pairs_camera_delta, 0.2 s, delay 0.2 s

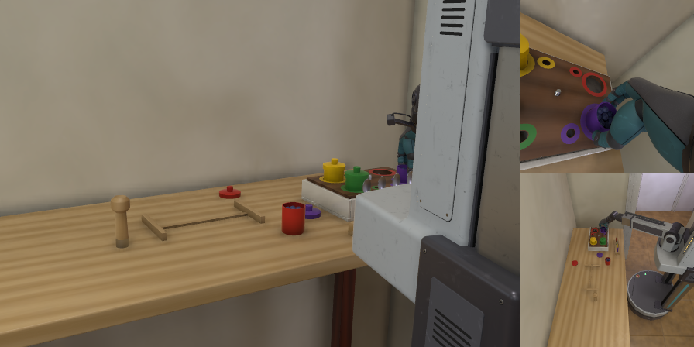R 379 -9 1500, -2 96 27, 3 -27 96, 50, tips 15 12 122, 24 77 123, 6 77 123, -8 28 65, -18 31 56. Base. Camera 464, 2 -97 -26

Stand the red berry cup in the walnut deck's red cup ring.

position x=+0 y=-2 z=-1 grip=+12 thumb thumb_x=+1 thumb_y=-3 thumb_z=-1 index index_x=+0 index_y=+9 index_z=+0 middle middle_x=+0 middle_y=+10 middle_z=-1 ring ring_x=-1 ring_y=+2 ring_z=+9 little little_x=+0 little_y=+0 little_z=+8 | base forward=+0 left=+0 turn_left=+0.0
